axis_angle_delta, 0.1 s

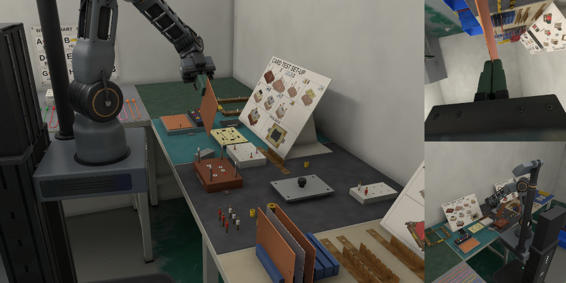R 364 42 266, 15 -81 -57, 99 17 3, 0. Base. Camera 205 -999 557, 16 90 -40, 98 -17 -1

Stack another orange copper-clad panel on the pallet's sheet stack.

position: -0.6 2.0 -0.3; rotation: -0.36 0.33 0.87 9.6; gripper: 0.0
base: 0.0 0.0 0.0
